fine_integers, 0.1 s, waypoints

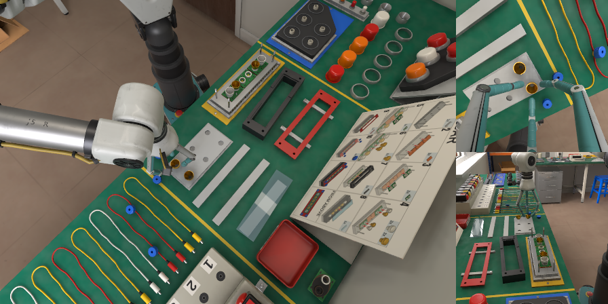R 483 -168 816, 0 0 -100, -64 -77 0, 40, tips 0 -26 199, 23 13 199, -23 13 199. Base. Camera 757 -139 1483, -31 17 -93, 50 87 -1
48304,-16767,81599,29519,-10701,11,4000,0,-2628,19932,2259,1306,19919,-2328,1335,19924,0,0,0

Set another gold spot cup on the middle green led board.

48279,-16786,80680,29533,-10702,20,2603,0,-1842,19931,1574,955,19916,-1643,983,19922,5,0,1
